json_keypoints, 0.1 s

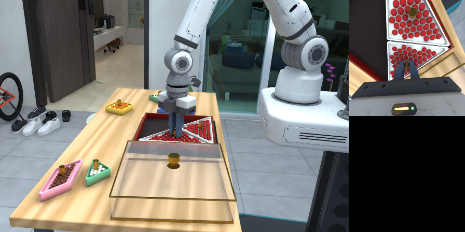R 446 200 55, 0 0 -100, -88 48 0, 14. Camera 313 1089 460, 14 -92 -36, -99 -17 3
{"arm": {"points": [445.5, 199.2, 175.1, 460.5, 191.5, 55.1, 430.5, 207.8, 55.1]}}

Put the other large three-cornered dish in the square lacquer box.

{"arm": {"points": [445.4, 198.9, 174.1, 468.9, 186.8, 54.1, 422.1, 212.1, 54.1]}}
